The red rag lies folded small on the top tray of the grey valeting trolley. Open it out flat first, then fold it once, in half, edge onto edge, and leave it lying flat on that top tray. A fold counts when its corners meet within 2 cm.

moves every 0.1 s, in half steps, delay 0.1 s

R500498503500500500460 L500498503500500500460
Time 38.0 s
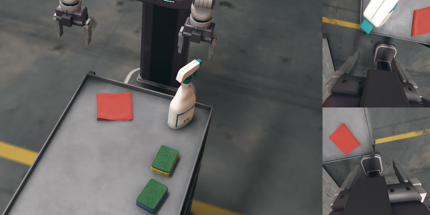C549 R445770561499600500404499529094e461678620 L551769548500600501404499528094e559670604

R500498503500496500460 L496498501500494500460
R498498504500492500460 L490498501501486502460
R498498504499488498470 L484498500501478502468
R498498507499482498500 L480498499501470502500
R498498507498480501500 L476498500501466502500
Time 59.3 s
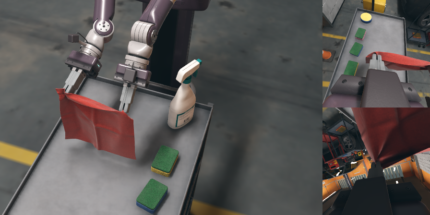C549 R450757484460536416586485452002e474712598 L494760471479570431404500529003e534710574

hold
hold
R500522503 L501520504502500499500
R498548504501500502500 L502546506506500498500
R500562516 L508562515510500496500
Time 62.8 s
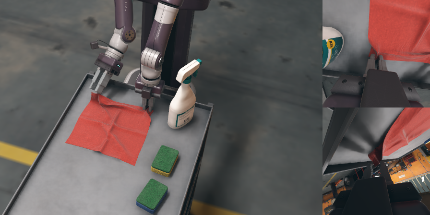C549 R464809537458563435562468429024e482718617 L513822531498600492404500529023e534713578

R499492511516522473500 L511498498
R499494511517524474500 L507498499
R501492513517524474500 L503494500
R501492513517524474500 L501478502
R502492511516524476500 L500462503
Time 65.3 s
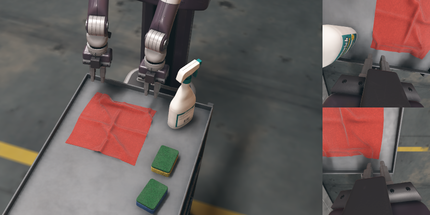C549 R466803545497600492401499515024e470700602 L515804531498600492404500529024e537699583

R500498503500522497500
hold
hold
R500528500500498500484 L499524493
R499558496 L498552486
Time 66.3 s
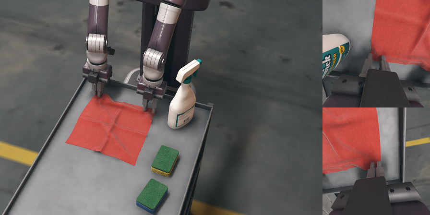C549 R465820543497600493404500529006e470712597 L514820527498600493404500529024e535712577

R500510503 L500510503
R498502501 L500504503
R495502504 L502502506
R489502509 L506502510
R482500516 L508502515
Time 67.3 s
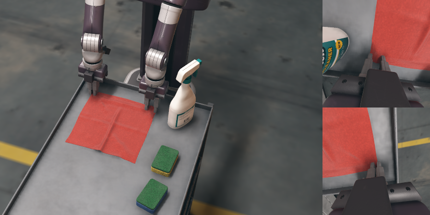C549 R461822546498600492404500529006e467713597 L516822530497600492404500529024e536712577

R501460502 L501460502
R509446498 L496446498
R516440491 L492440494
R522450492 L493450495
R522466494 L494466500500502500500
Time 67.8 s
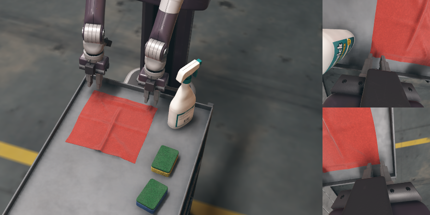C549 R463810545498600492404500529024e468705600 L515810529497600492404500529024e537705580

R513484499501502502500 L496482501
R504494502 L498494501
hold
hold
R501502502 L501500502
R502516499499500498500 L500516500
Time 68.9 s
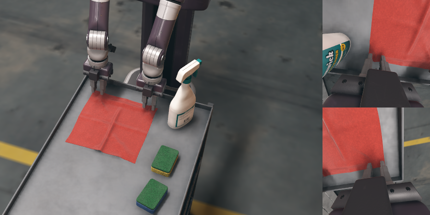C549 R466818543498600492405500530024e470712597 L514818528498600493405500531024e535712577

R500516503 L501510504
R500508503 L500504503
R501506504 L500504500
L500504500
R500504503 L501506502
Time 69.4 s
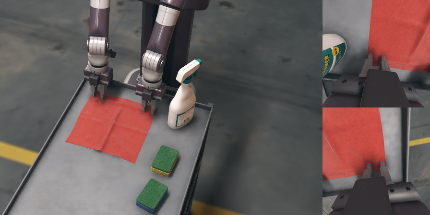C549 R466822542498600492405500530024e470715596 L514822527498600493405500531024e535715576

hold
L501504502
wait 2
R507504502500500500490 L493504504500500500490
R513504499500500500490 L487504506500500500490
R513504499500500500490 L488504505500500500490
R508504501500500500493 L493504504500500500493
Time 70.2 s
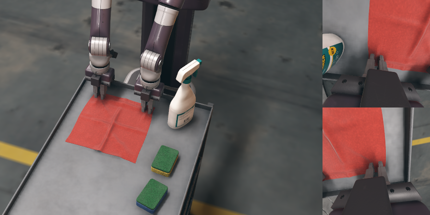C549 R468822542498600492405500530014e471716596 L512822528498600493405500530013e534715576

R504504502499500498493 L495504504500500500494
R503502503
R501500504 L498500504500500500495
R500496503500500500495 L500496503
R500490503 L500490503
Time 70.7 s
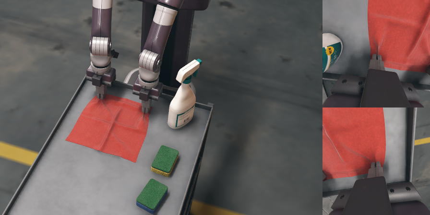C549 R468822542498600492405501530002e472715596 L511822528498600493405500530002e533715577

R501482502 L500484503
R500480503 L500480503
R500482503 L500482503
R500490503 L501488502
hold
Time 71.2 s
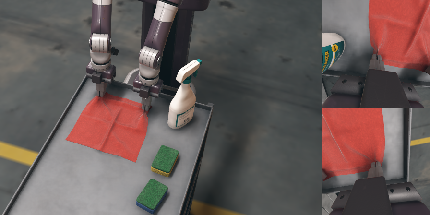C549 R468818542498600492405501530002e472712597 L511818528498600493405500530002e533712578

hold
hold
R499474496 L497476497498500501500
R496448490 L496450493
R494426484498500501500 L497426487496498501500
R493416480497498503500 L497412484496498501500
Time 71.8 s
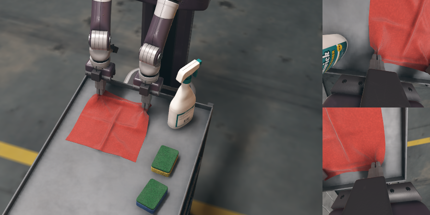C549 R468814541498600492405501530002e471709598 L511815527497600493405500530002e534709579

R495408483 L497406487496498501500
R499406493497500500500 L499406496496498501500
R502406509497500500500 L502408511
R506408522 L507410526
R510412536 L512412538
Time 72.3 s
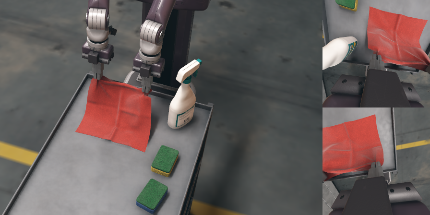C549 R467788537497599489404501529002e471695604 L510789525496599488404500529002e537694585

R513420545 L514418546
R514426546 L514426549
R514436543 L513436545
R510452536 L509452535
R507466526 L507466523
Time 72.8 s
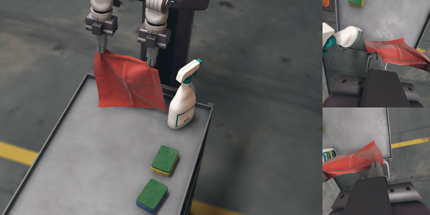C549 R470769547497599488404500529002e473680617 L513769535496599488404500529002e543678598

R503482513 L503482513
hold
R501498502
hold
hold
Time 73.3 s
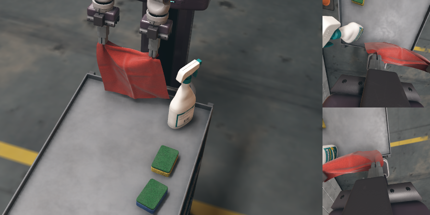C549 R471763551497599489404500529002e474677621 L514763539496599488404500529002e544675602

hold
hold
L500498503
hold
hold
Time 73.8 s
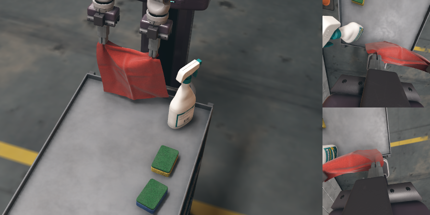C549 R471763551497599489404500529002e474677621 L514763539496599488404500529002e544675602

hold
hold
hold
hold
hold
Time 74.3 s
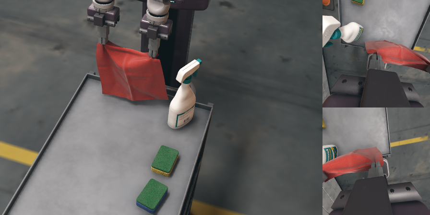C549 R471763551497599489404500529002e474677621 L514763539496599488404500529002e544675602

hold
hold
hold
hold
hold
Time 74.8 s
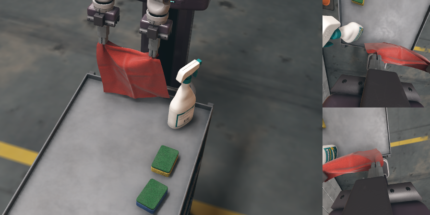C549 R471763551497599489404500529002e474677621 L514763539496599488404500529002e544675602

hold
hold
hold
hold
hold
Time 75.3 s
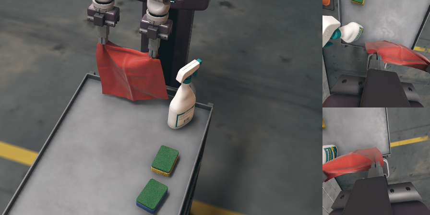C549 R471763551497599489404500529002e474677621 L514763539496599488404500529002e544675602

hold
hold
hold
R497524500503498500500 L502522499502500499500
R496548493506498500500 L499546490506500498500
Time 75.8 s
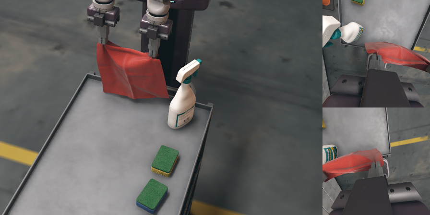C549 R471763551497599489404500529002e474677621 L514763539496599488404500529002e544675602

R488560465503500500500 L491558463
R481562439496500501500 L483560435496498501500
R478560426491500502500 L479560425490500504500
R477558425487500503500 L477558425487500503500
R477558425486500505500 L477558425486500505500
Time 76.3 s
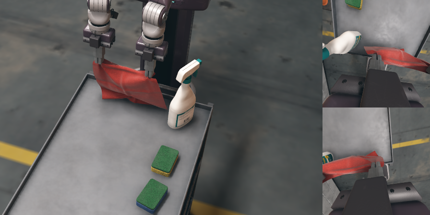C549 R468777541497599490404500529002e472690608 L512777529497599490404500528002e539688589

R478560426483500505500 L477560425484500506500
R478562426483500505500 L478562426483500505500
R480566435486500505500 L480564435484500503500
R492572473496500501500 L492570473496500501500
R506576519509500498500 L506574519509500498500
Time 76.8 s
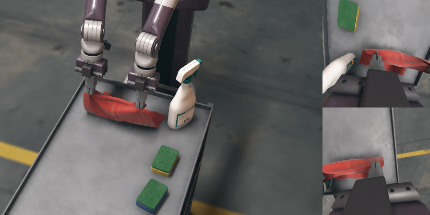C549 R461796519493597478404499529002e470711596 L505796507494597478404500528002e534708577

R514564549514500495500 L514564549514500495500
R517552562517500495500 L517552562517500495500
R515538553514500495500 L515538553514500495500
R510528539512500495500 L512528538510500496500
R506514522 L506516522507500499500
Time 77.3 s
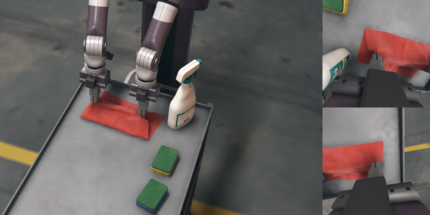C549 R464812528496599488404499529002e470718594 L508812516496599488404500528002e534715575

hold
hold
hold
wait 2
L500498500
hold
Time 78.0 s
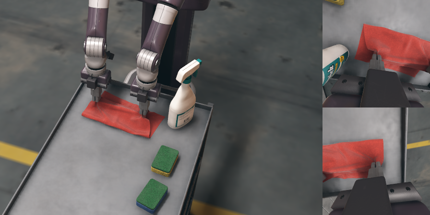C549 R465815532498600492404500529002e470718594 L509815519497600492404500529002e534716575

hold
hold
R509494508501504502500 L507492499496506493500
R519492513501510502500 L514490498495512486500
R527490519500516500500 L523488499493516480500
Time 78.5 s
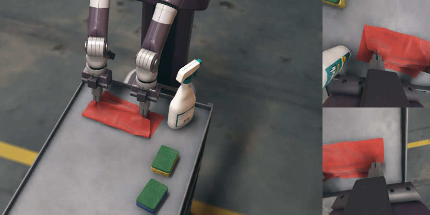C549 R466814533497600493405499531002e470717594 L510814519501600491405504532002e533715575

R533490522500520500500 L526490499490518477500
R532502525500516500500 L525502505490514477500
R529518527 L525516510491506481500
R524526524500502500500 L519524513494502487500
R518528521 L515528514496500490500
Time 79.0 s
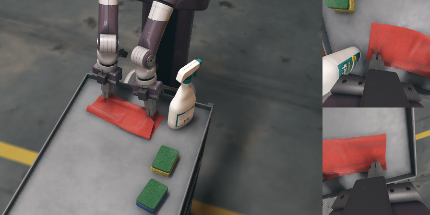C549 R475816538496600493409499542002e475714596 L517816519517597482412523541002e531715577

R509524513 L509526511498500494500
R502520509 L507518508
R501510504 L502508506
hold
hold
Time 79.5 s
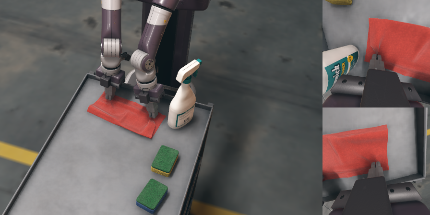C549 R476821541496600493409499542002e477716596 L518821521521596481412527540002e530718577

R500498503
R500498503500500500510 L501498502500500500510
R495498504499502498500 L504498499
R491498505500502497517 L507498496500500500512
R490500506 L510498496
R488500505 L511498498
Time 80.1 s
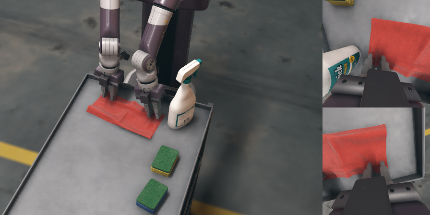C549 R476821541497600493410500543024e476716596 L519821520521596481412527540024e530718577

R493498504
R497494503 L503496500
R500478503 L498478501
R500460503 L495460504
R497446505 L489446509
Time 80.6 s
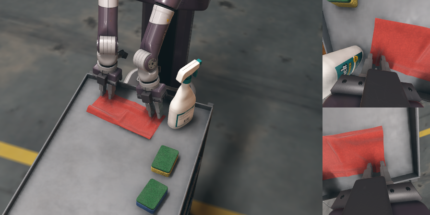C549 R474819542497600493410500543024e475714596 L520818520521596481412527540024e531716577

R494438508 L486436512
R489422515 L482420516
R486410520500498500500 L480410523501498502500
R484420524500492500500 L483420529506492513500
R481436527500486500500 L487438530510486523500
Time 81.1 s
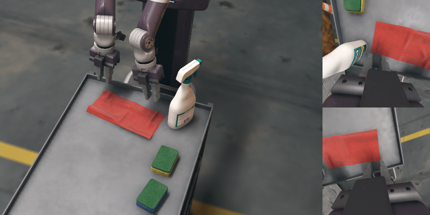C549 R472801544497600492409501542024e474699603 L516800523520596481412526540024e531702583

R481450527501484502500 L491452529511486525500
R484458527501486502500 L495460528511486525500
R486468523500490500500 L497468524507490520500
R490476516502492499500 L497476518505492514500
R495488510 L496486511504496507500
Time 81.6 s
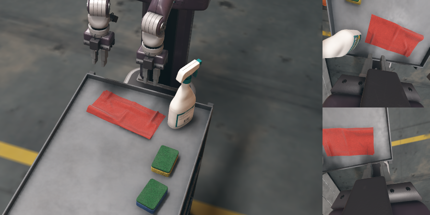C549 R467787551498600492405501530024e471688611 L514787531500600490405503530024e538691588

R498496504
hold
hold
hold
hold
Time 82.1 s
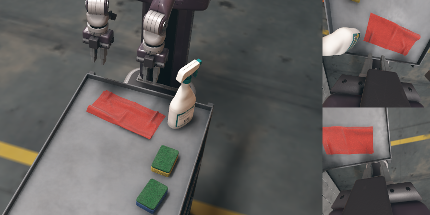C549 R467787552498600493404501529024e471687612 L513786531498600492404501529024e539689589

hold
L501498502
hold
hold
hold
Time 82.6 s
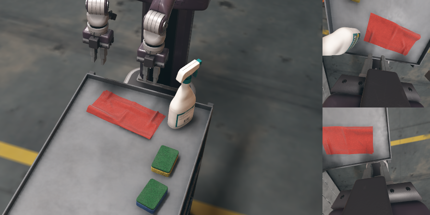C549 R467787552498600493404501529024e471687612 L514786531498600492404501529024e539689589

done
